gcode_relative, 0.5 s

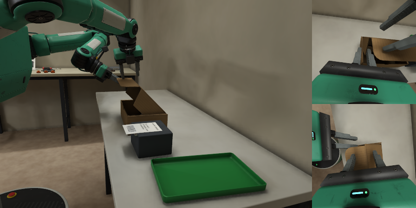R 614 14 1026, 7 44 -90, 97 20 17, 55. L 579 62 979, 85 4 -52, 5 -100 1, 17. Base. Camera 634 -912 1156, 10 96 -27, 99 -10 3

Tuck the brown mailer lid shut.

T1 G91 G1 X0.1 Y1.2 Z-0.1 A0.0 B0.0 C0.0 S54.8
T2 G91 G1 X25.4 Y33.2 Z-3.7 A0.1 B-0.1 C-20.7 S9.6
